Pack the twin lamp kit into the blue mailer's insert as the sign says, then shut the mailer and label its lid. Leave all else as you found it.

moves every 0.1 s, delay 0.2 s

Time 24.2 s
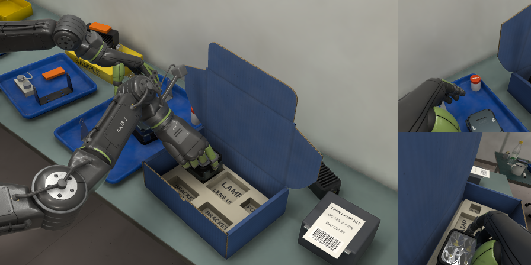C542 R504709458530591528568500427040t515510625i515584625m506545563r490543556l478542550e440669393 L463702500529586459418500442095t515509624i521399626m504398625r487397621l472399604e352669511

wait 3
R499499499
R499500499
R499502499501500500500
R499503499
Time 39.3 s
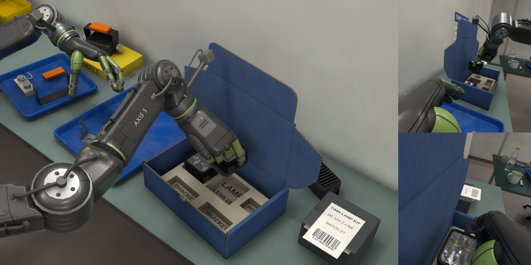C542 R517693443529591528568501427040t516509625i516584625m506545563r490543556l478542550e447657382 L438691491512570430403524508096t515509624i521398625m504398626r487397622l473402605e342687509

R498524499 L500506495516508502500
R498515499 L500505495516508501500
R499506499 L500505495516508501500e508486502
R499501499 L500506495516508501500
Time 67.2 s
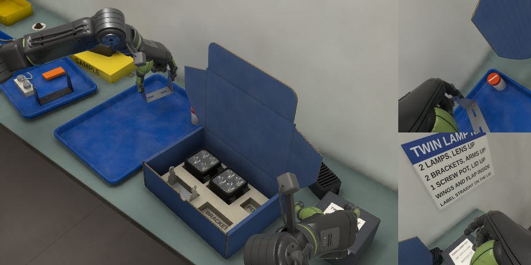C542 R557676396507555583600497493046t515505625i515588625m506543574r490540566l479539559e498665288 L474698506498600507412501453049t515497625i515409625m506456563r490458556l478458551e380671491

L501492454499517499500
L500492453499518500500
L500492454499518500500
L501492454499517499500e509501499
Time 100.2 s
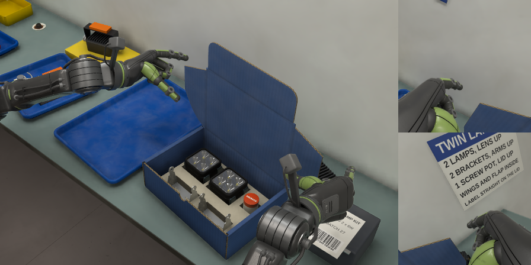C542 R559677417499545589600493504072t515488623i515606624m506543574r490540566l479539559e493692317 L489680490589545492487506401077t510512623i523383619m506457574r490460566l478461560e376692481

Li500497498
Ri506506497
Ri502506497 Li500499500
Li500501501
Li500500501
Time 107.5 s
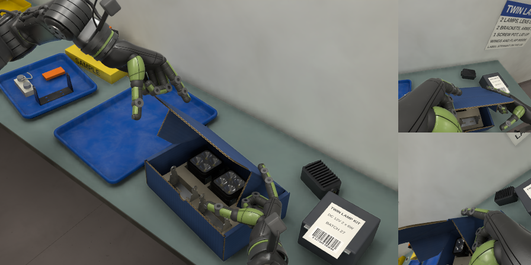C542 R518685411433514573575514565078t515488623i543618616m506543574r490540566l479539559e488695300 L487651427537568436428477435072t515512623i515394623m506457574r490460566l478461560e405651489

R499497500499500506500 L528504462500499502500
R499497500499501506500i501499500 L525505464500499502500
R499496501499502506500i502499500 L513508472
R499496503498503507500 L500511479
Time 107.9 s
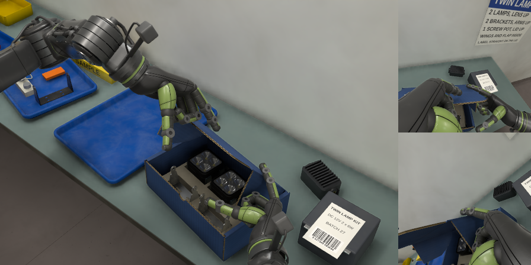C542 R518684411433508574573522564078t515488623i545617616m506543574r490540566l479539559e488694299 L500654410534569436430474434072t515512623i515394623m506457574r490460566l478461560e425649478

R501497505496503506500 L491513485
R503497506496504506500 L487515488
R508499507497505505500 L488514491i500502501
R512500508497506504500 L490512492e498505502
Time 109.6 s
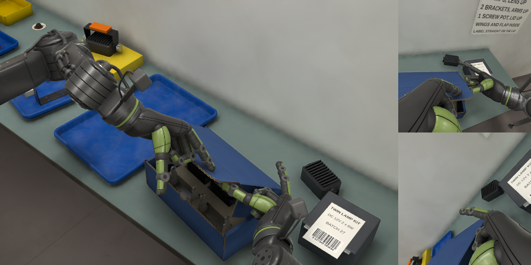C542 R525683417442505582577538552078t515488623i547617616m506543574r490540566l479539559e492690302 L494664400535569436430474434072t516512623i516394624m506457574r490460566l478461560e428654476

hold
Li499503500
hold
Li499504501
Li499505501
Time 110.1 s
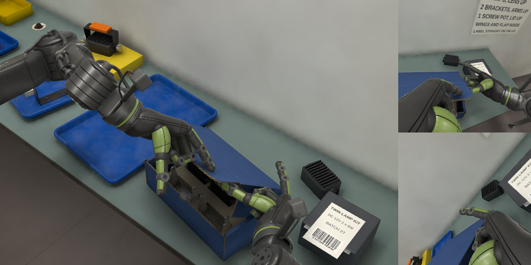C542 R525683417442505582577538552078t515488623i547617616m506543574r490540566l479539559e492690302 L494664400535569436430474434071t516512623i515395623m506457574r490460566l478461560e428654476

Li499507502
Li500508502
Li500508502
Li500507502
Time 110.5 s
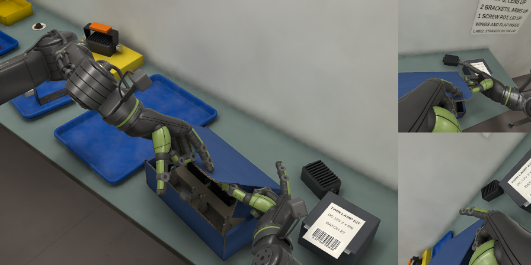C542 R525683417442505582577538552078t515488623i547617616m506543574r490540566l479539559e492690302 L494664400535569436430474434070t516512623i515399624m506457574r490460566l478461560e428654476

Li500507502
hold
Li500505501
Rt499500500
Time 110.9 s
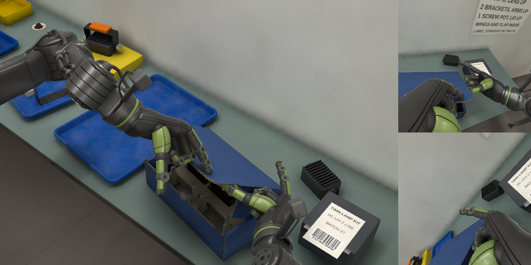C542 R525683417442505582577538552078t515488623i547617616m506543574r490540566l479539559e492690302 L494664400535569436430474434067t516512623i515403626m506457574r490460566l478461560e428654476

Rt499504501
Rt500504501 Li500502500
Rt500500501
Rt501499500 Li499501500
Rt502504502
Rt502504502
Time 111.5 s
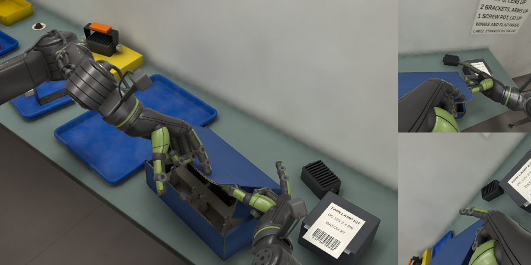C542 R525683417442505582577538552076t514490623i547617616m506543574r490540566l479539559e492690302 L494664400535569436430474434066t516511623i516405626m506457574r490460566l478461560e428654476

Li500501500
Rt502502500
Rt502498499
Rt502495498
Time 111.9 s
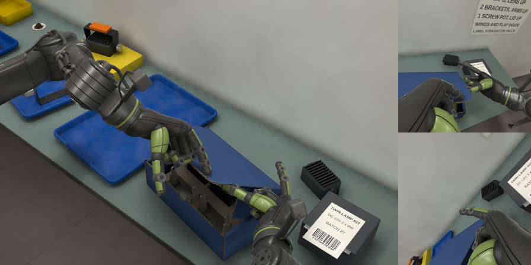C542 R525683417442504581577538552074t515491624i547617616m506543574r490540566l479539559e492690302 L494664399535569436430474434067t516512623i515404626m506457574r490460566l478461560e428654476

Rt502495499
hold
Rt502497499
hold
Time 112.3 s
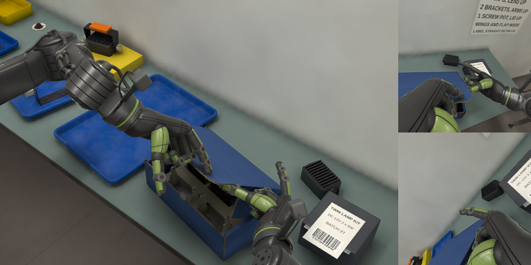C542 R525683417442504582577538552079t515486622i547617616m506543574r490540566l479539559e492690302 L495664400535569436430474434067t516512623i516404626m506457574r490460566l478461560e428654476

Rt501498499 Li499502500
Rt501498499
Rt501497499 Li499503501
hold
Rt499506503i491498503
Rt499508503i471490507
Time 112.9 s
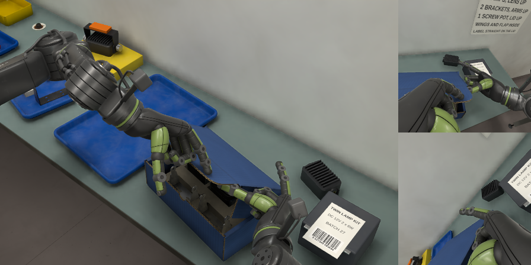C542 R525683417442504582576538552084t516482621i547617616m506543574r490540566l479539559e492690302 L494664400535569436430474434066t516512623i515405626m506457574r490460566l478461560e428654476

Rt499509503i473489507 Li500502500
Rt500506502 Li500501500
Ri493496501
Li499500500
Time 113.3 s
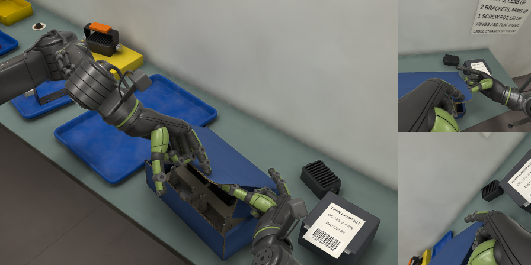C542 R525683417442504582576538552074t514487623i522609622m506543574r490540566l479539559e492690302 L494664400535569436430474434066t516512623i515405626m506457574r490460566l478461560e428654476

Rt502502500
hold
Rt503501500
hold
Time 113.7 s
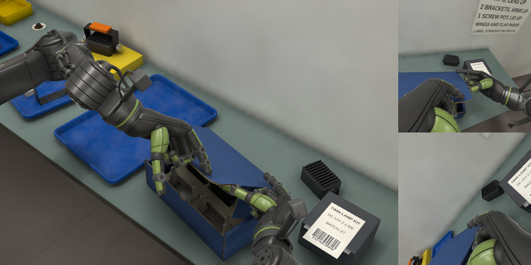C542 R525683417442504582577538552070t513489623i515605623m506543574r490540566l479539559e492690302 L494664400535569436430474434067t516512623i515404626m506457574r490460566l478461560e428654476

Rt503501500 Li500500499
R499499500499500501500t502499499 L497501499i500499500
R498499500498501503500t502496498 L496503498
R497499499496501504500t501495499 L494505497500501500500i500501500
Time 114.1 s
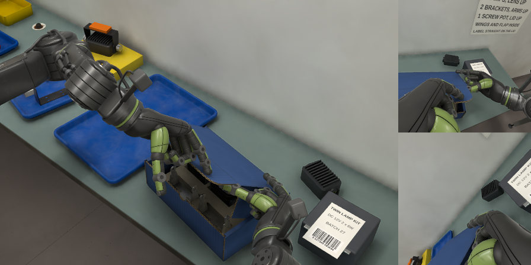C542 R525683417442504582576538552071t515488622i515605623m506543574r490540566l479539559e492690302 L494664399535569436430474434067t516512623i515404626m506457574r490460566l478461560e428654476

R496499498495501505500t502496499 L493507497i499502500
R497499499496501505500 L492510496500501501500i499502500
R497499499497501503500 L492514496
R498499500t507498500 L494517496499501501500i498503500
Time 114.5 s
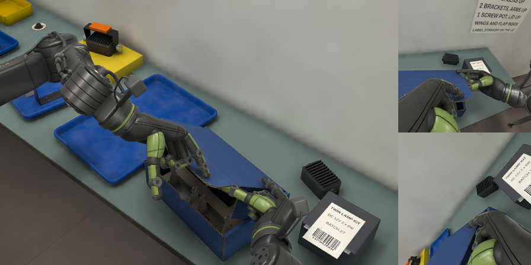C542 R524684416443505582574547548075t511485620i515605623m506543574r490540566l479539559e493688301 L492667398534569436429475435068t516512623i517401625m506457574r490460566l478461560e427655476

R500498501500500500500t509498500 L495519497i497503500
R501499502501500499500t512498500 L497521498i496504500
R501499503502501498500t514497500 L499521499i496504501
R502500503502501498500t516497500 L501521501i496505501
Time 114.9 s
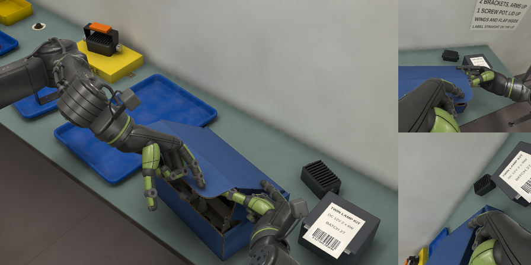C542 R524686416443505582575546548074t506486620i515605623m506543574r490540566l479539559e492689300 L491673397535569436428476435067t516512623i518403625m506457574r490460566l478461560e426660476

R502500503502500498500t518497500 L502521502i496504501
R502500503503500498500t520496500 L503521503i496503500
R502501502504499498500t521495499 L504519503499499503500i495502500
R501502500503497497500t522494498 L504516502500498503500i495500499e500504499
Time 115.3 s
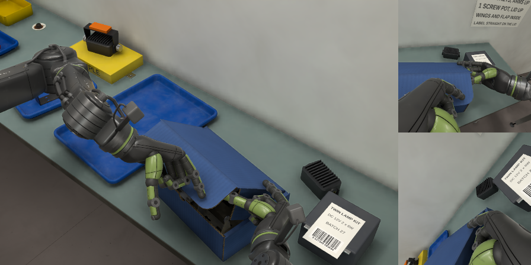C542 R525688417444505582577538551071t506489621i515605623m506543574r490540566l479539559e491692302 L492680398535569436428476435065t516512623i517407627m506457574r490460566l478461560e424664477

R502503498503494497500t522493498 L504512502500497502500i496496498
R505503498501490496500 L504510502500497503500i496492498
R506503497499487495500t518491496 L504509502500497503500i496489498
R507501496498485494500 L503508503500497502500i496487498
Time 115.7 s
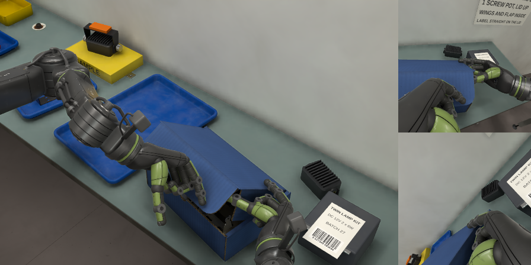C542 R526690416437505577575529559068t516492624i515605623m506543574r490540566l479539559e490695306 L494684399536569438430475433062t515512623i515415627m506457574r490460566l478461560e424665476

R506501495497483494500 L502507503500496502500i497487498
R502500494499485495500t507489496 L502507502501496501500i497487497
R497500492501489497500t502489496 L503507502502496499500i498488498
R493503490503494499500t494497500 L504508503504495497500i499489497
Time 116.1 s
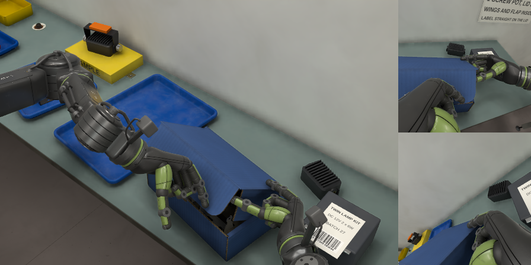C542 R528691415423513562563523574072t528488622i515605623m506543574r490540566l479539559e494690315 L495687399537570440434475430064t515512623i513409626m506457574r490460566l478461560e426666475

R490503490506498500500t491502502 L506510504505494496500i500490498
R488503491507500501500t492504502 L506511504505495496500i501491498
R488504491506500501500t494503501i498494502e492511488 L504510503504496496500
R489505491503499501500t496502501i498492503 L502509502503497496500i502493498
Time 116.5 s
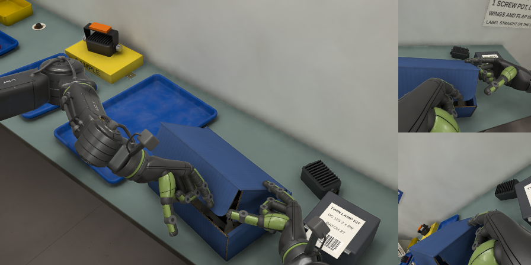C542 R525691410420508559560516579076t520486623i517611621m506543574r490540566l479539559e491694314 L498691400544572447437482424067t515512623i513405626m506457574r490460566l478461560e427669473

R489507493501499501500i497490503 L499508501503499497500
R490508494i496487504 L497507500502500498500
R490509494i496487504 L497507500501501498500
R490509494i495487504 L497507500501501498500i502494499
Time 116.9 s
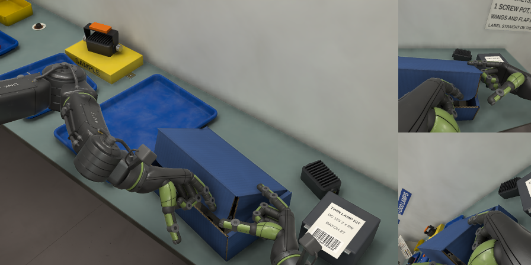C542 R522692408420505560560512579074t516488623i518611622m506543574r490540566l479539559e489697310 L498696400548572450438487423067t515512623i515404625m506457574r490460566l478461560e427672472

R490510494i495486504 L497507500502501498500i502495500
R491508495i495485504 L498505500i502496500
R493507496i496486503 L499503500501501498500i501498500
R495506497i496488502 L499501501
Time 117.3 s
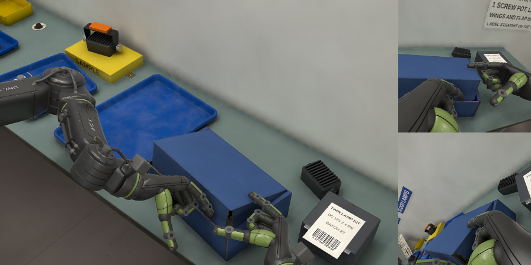C542 R519695405420505560560511579071t516488623i516604624m506543574r490540566l479539559e487699307 L497699399548572450436490423067t515512623i516403626m506457574r490460566l478461560e426674472

L499500501i500497499e500497501
Ri497493501
hold
hold
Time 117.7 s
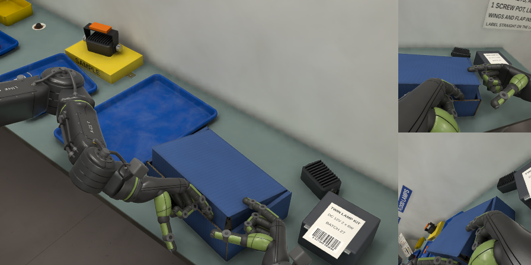C542 R519695405420505559560512579067t516488623i515598626m506543574r490540566l479539559e486699306 L496700399549572450436491424067t516512623i516404626m506457574r490460566l478461560e425674472

hold
Ri498494501 Li500497499
hold
Li500498500
Ri498495501 Li500499500
hold
Li500498500
Ri498496500 Li500498500
Ri499497500
Ri499498500
Li500497499
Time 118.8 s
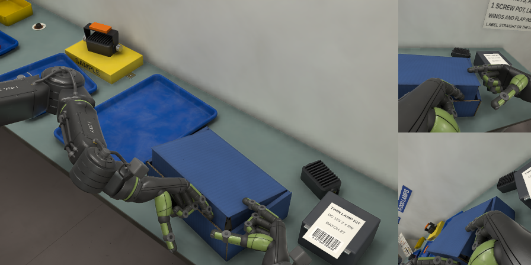C542 R519695405420505559560512579067t515488623i515598626m506543574r490540566l479539559e486699306 L497700399549572450436491424066t516512623i515405626m506457574r490460566l478461560e425674472

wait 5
Ri498496501
hold
Li500498500
Ri498497500
hold
Ri498498500
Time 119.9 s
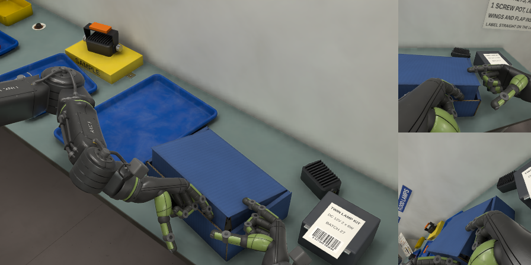C542 R519695405420505559560512579068t515488623i515598626m506543574r490540566l479539559e486699306 L496700399549572450436491424066t515512623i515405626m506457574r490460566l478461560e425674472

hold
Li501497499
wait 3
Li500497500
hold
hold
Li500497499
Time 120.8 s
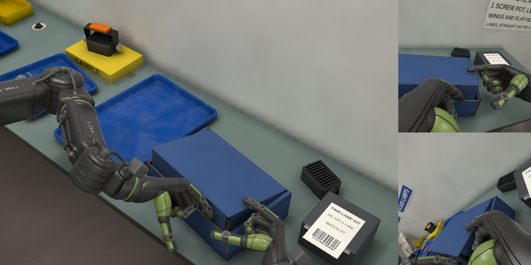C542 R518695405420505559559512580068t515488623i515599626m506543574r490540566l479539559e486699306 L496700399549572450436491424067t516512623i516405626m506457574r490460566l478461560e425674472

hold
Li500496499
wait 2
Li500496499
Ri498497500 Li500495498
hold
Li500495499
hold
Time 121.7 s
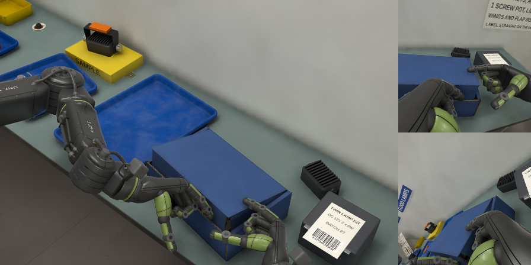C542 R519695405420505559559512580068t515488623i515598625m506543574r490540566l479539559e486699306 L496700399549572450436491424067t516512623i516405626m506457574r490460566l478461560e425674472

Rt499506501i498494502 Li500496499
R498503500497500499500t499516501i499485501 L498497499
R497502500496500498500i500488500 L496493497
R497502499495499495500t500512500i499492499 L494489496500501500500i500499500
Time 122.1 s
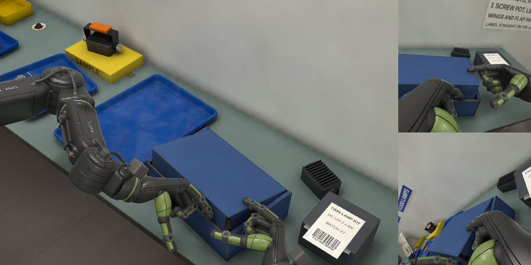C542 R519695405420506559560512579059t515495624i515596627m506543574r490540566l479539559e486699306 L496700399549572450436491424067t516512623i515404625m506457574r490460566l478461560e426674472

R497502498493498492500t500512500i499494499 L492485496501502500500i500497500
R498501498492498491500t500513500i499490500 L491479504502503499500i500494499
R498500498492498491500t500512500i499489500 L492474514504504498500i500494499
R498498498492498490500t500510500i499489500 L492473522505503498500i500496499e485478520
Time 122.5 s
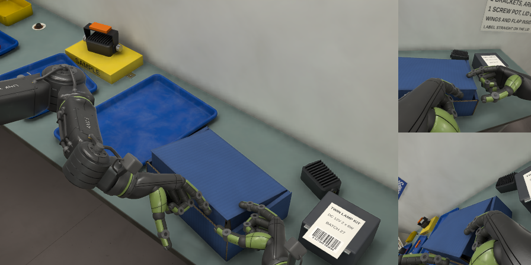C542 R518696404420519557559513579037t515512624i516585626m506543574r490540566l479539559e489696304 L494693399548572450434493425070t516512623i515398625m506457574r490460566l478461560e426671473

R499496497492498491500t500503500i499489500 L492476526505503499500e481478520
R504490495494498493500t500501500i499495500 L490491529504502500500e473487522
R507484493496499496500t501502500i500495500 L489509531503501501500e468500519
R510481491498500497500t501504500i501494499r500500499 L490519528502501502500e468507516
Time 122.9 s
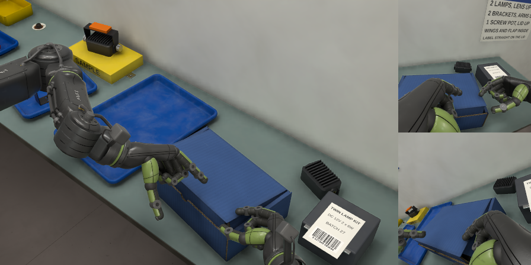C542 R519695402422535551559513580024t515520624i515574626m506543574r490540566l479539559e492690303 L490685410548575453431499428072t516512623i515394624m506457574r490460566l478461560e417663482

R510481491499501496500t500501500i500498500r500501500 L491521520e474508510
R508488494498504493500t500501500r499500500 L493520510501500500500
R505496496496506489500r500500501 L496517501
R502501498495508487500 L497517497
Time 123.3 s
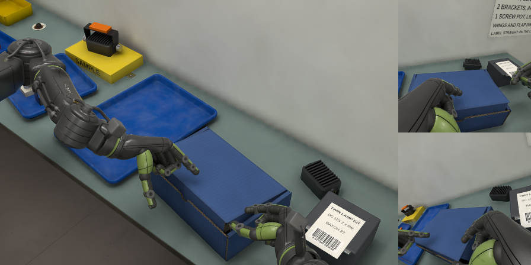C542 R524688399426543552562512578020t515522625i515571626m506543574r490540566l479539559e494686300 L487694419546576455430500429071t516512623i515395624m506457574r490460566l478461560e406666486

R501503500494509486500 L497516497
R500505500494509485500 L496515498
R500505500494508485500 L497515499
R500506501494508485500 L498513499i499501500
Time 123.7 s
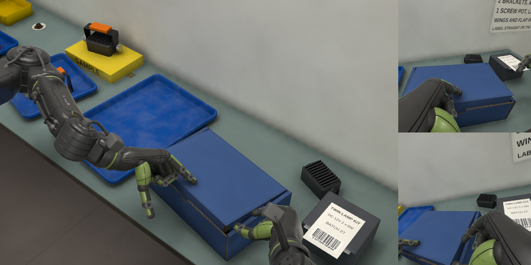C542 R526691399444561556573503568020t515522625i515572626m506543574r490540566l479539559e494683294 L486701418546576455430500429072t516512623i516393623m506457574r490460566l478461560e405671486

R500506501495509485500 L499511500
R499506500495509485500 L499507500
R499506501494509485500 L499504500i498500500
R500506501494509485500 L499498499
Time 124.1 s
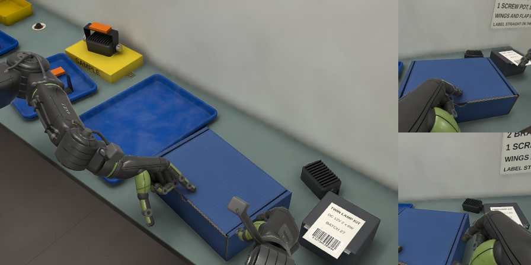C542 R527694399468576556581491558020t515522625i515572626m506543574r490540566l479539559e493682290 L485705418547576455430501428071t516512623i517395624m506457574r490460566l478461560e403674485

R501507501494508485500 L499490500i497501500e504490502
R501507501494508485500 L500478501
R501506500494509484500 L500467504
R505504498495508484500 L499469517500500501500i501499500
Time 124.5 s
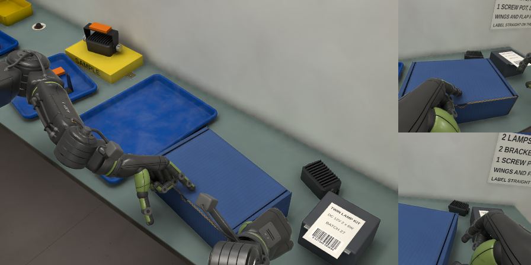C542 R528698399493586551584477549020t515522625i515572626m506543574r490540566l479539559e492684290 L485701418546576455430500428071t516512623i514395624m506457574r490460566l478461560e405670486

R510503495496506484500 L499478534
R517501491496505483500 L499484546e462480515
R522501488497503482500 L499487551500500501500e459479514
R525500486497503482500 L499489552501500501500
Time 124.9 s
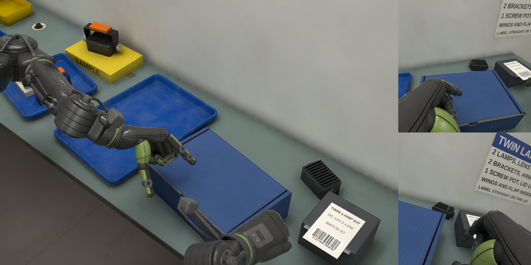C542 R533700397516587546582462543020t515522625i515572626m506543574r490540566l479539559e491687291 L486692428545577455430500428072t516512623i515394624m506457574r490460566l478461560e399664489

R525500485497503483500 L499489552
R524500486498502483500e495502492 L499489552501500501500
R523501487498502484500 L499489551
R518500489498502488500 L499491542
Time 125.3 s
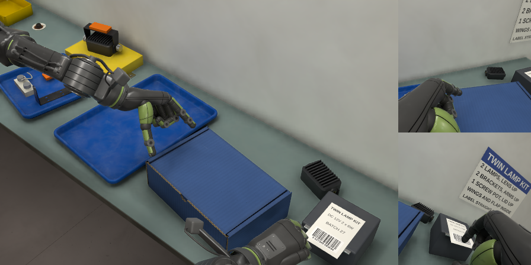C542 R546700391544580540569441542020t515522625i515572626m506543574r490540566l479539559e488689287 L486687455544578456430500428072t516512623i515394624m506457574r490460566l478461560e379656494

R511499493499502492500 L499493531
R505499496500501495500 L499496517
L499498506
R500499499
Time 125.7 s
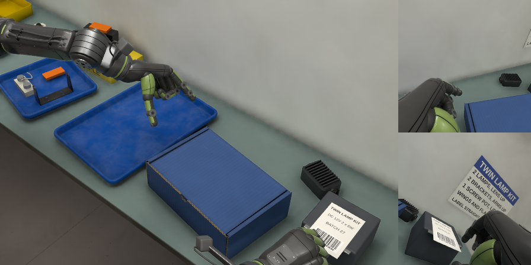C542 R553700387555574538561433542020t515522625i515572626m506543574r490540566l479539559e486690286 L486684469544578457430500428072t516512623i515394624m506457574r490460566l478461560e374654494

hold
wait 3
L500500498
hold
hold
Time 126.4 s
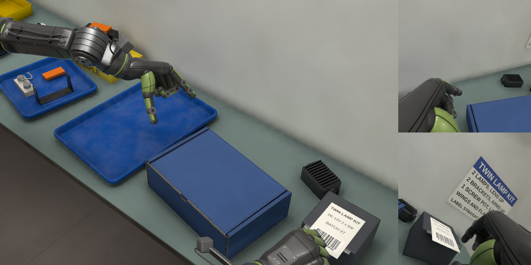C542 R553700387556574538561433542020t515522625i515572626m506543574r490540566l479539559e486690286 L486684469544579457430500428072t516512623i515394624m506457574r490460566l478461560e374654494

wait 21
R501501501501500498500t500505500i500493500
R503503504503500495500
R504507508506501492500t500505500i500493499
R506509511508501489500t500501500
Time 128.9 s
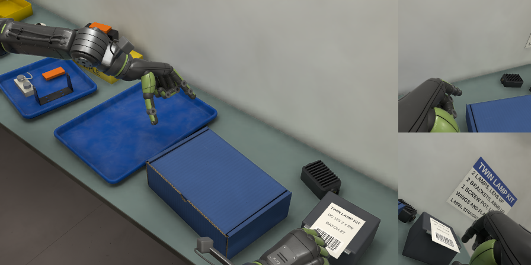C542 R553700388557572538560431541016t515525625i515568626m506543574r490540566l479539559e485693287 L486684469544579457430500428072t516512623i515394624m506457574r490460566l478461560e374654494

R507510511508501488500t500505499i501493498m500500499r500500499
R508508511507501489500t500503500i500499500m500501500
R508506510506500492500t500505499i500497499m500500499
R507504509504500494500t501509498i501493498m500500497r500500497l500501498e490514520
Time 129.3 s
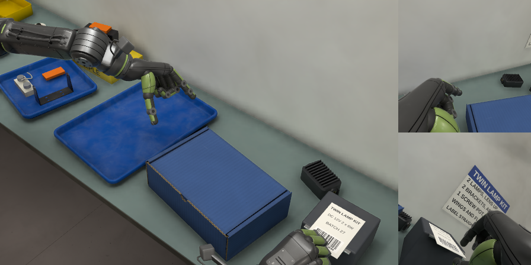C542 R557704393568558545548419532008t515529624i516561625m506543574r490540566l479539559e477706297 L486685469544579457430500428072t516512623i515394624m506457574r490460566l478461560e374654494

R505502506t499499500i499502500m500500501r500500501l500500501e495508514
R503500503501500498500t499497501i499505502r500500501l500500501e496505510
Ri499506502m500500502e498502505
hold
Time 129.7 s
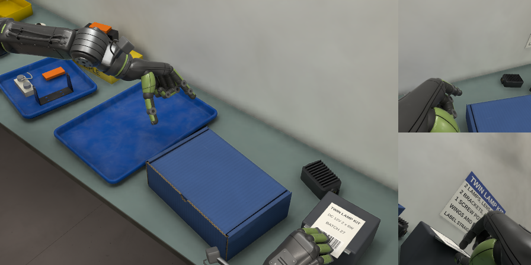C542 R560706397572551548543414528003t516534623i516559624m506544573r490540565l478539559e473711303 L486685469544579457430500428072t516512623i515394624m506457574r490460566l478461560e374654494

hold
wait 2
R500498499
R501497499
hold
